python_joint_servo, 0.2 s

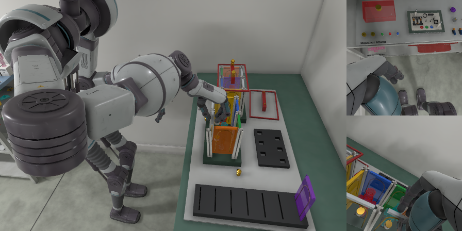R joints 116 56 -112 132 43 -71 92, 596 -158 1048, 5 4 -100, 100 -5 5, 12, tips 21 40 153, 33 72 154, 9 73 153. L joints -13 8 2 137 27 -107 37, 233 136 787, -56 -50 -66, -69 -15 71, 119, tips 21 14 152, 30 -130 154, 6 -130 154. Torso joints 526. Base. Camera 600 -828 1635, -17 74 -65, 98 16 -7
right.servo_j([2.019, 0.971, -1.959, 2.309, 0.755, -1.232, 1.614])
right.gripper.move(0.012)
right.move_thumb(0.021, 0.040, 0.153)
right.move_index(0.033, 0.072, 0.154)
right.move_middle(0.009, 0.073, 0.153)
left.servo_j([-0.232, 0.134, 0.033, 2.397, 0.472, -1.872, 0.652])
left.gripper.move(0.119)
left.move_thumb(0.021, 0.014, 0.152)
left.move_index(0.030, -0.130, 0.154)
left.move_middle(0.006, -0.130, 0.154)
torso.move(0.526)
base.move(0.000, 0.000, 0.000)

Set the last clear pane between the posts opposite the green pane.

right.servo_j([2.058, 0.992, -1.964, 2.272, 0.806, -1.195, 1.555])
right.gripper.move(0.035)
right.move_thumb(0.021, 0.028, 0.154)
right.move_index(0.033, 0.085, 0.155)
right.move_middle(0.009, 0.086, 0.154)
left.servo_j([-0.232, 0.134, 0.032, 2.396, 0.471, -1.872, 0.652])
